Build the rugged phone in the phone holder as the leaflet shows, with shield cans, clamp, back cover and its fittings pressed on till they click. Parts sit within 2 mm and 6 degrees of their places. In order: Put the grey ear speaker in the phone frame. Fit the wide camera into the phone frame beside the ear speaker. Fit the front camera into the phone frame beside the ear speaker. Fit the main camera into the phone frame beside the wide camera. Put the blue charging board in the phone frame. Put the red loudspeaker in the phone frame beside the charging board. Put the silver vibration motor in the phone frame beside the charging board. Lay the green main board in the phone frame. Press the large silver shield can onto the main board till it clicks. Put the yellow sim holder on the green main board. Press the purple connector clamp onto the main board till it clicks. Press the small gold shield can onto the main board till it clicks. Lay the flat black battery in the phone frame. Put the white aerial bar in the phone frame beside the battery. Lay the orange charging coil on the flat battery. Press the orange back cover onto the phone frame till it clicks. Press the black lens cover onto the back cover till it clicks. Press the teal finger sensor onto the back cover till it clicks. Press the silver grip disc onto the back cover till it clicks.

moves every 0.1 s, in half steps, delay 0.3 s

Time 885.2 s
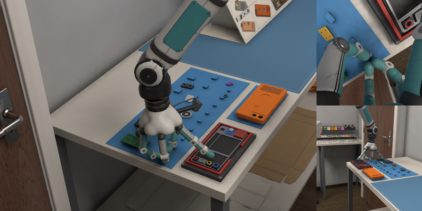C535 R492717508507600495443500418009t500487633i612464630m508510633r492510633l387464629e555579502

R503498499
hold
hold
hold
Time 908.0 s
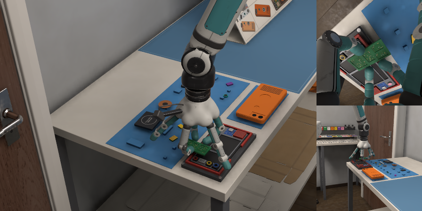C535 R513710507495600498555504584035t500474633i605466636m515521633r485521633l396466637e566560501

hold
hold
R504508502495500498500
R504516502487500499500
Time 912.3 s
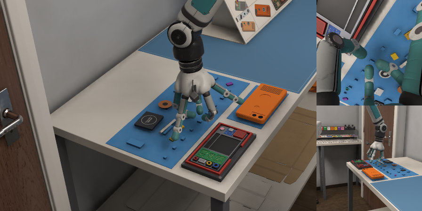C535 R515710539514599491436517575022t500481630i607465634m511516631r489515631l390465632e566567519

R488504574503418497500l498499498
R492506567503426497500i504499496
R492508556503436497500l496499496
R494508548504448500500
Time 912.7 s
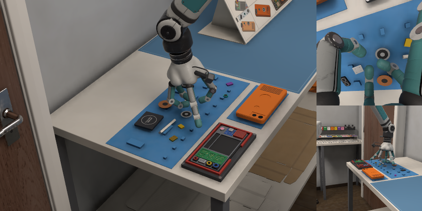C535 R512710558520598504403519517028t500478632i609464632m513518632r487518632l391465633e564575525

R496510533504464502500
R500510520502478501500
R500504509502488501500
hold
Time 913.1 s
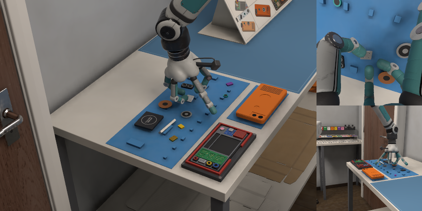C535 R510713571517598514406520473028t500478633i610465632m513518632r487518632l391465633e564579528

R503498499500500500500
hold
hold
R502506501
R504514502503500499500
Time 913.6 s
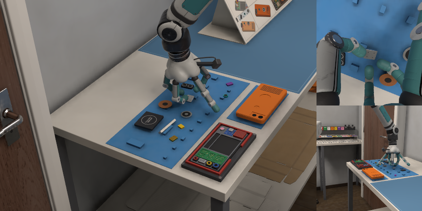C535 R509714572516597516408521466028t500478633i610465632m513518632r487518632l391465633e564581529

R504518502
R504514502
R504506502
hold
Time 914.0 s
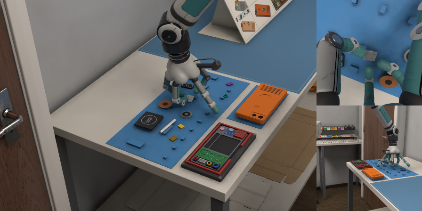C535 R510716573517597516408521466028t500478633i610465632m513518632r487518632l391465633e563582529

hold
Rt500502500i503499497m499499500r501499500l496498496
Rt500505500m497496500r503496500
hold
Rt500505500m497496500r503496500l497499497
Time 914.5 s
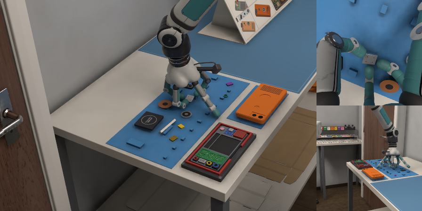C535 R510718573517597517408522466028t500478633i610465632m513518632r487518632l391465633e562584529

R504500500t500501499m499499499r501499499
Ri502499498l499500499
Ri501499499
Rl500500499
